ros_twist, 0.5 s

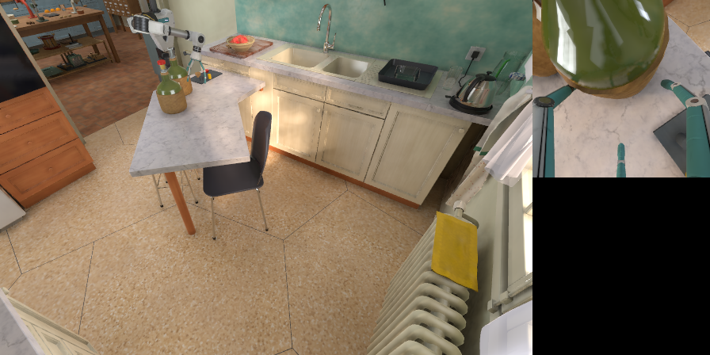R 539 -103 839, -3 -38 -92, -52 79 -31, 171, tips 0 -93 199, 79 45 200, -80 46 200. Base. Camera 2306 -1116 1639, -51 52 -69, 72 69 -2

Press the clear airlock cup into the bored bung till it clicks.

twist: {linear: {x: 0.015, y: 0.043, z: 0.083}, angular: {x: 0.00, y: 0.00, z: 0.00}}
gripper: {position: 0.127}
thumb: {thumb_x: 0.000, thumb_y: 0.034, thumb_z: -0.001}
index: {index_x: -0.033, index_y: -0.019, index_z: 0.000}
middle: {middle_x: 0.030, middle_y: -0.017, middle_z: -0.001}
cmd_vel: {linear: {x: 0.000, y: 0.000}, angular: {z: 0.000}}
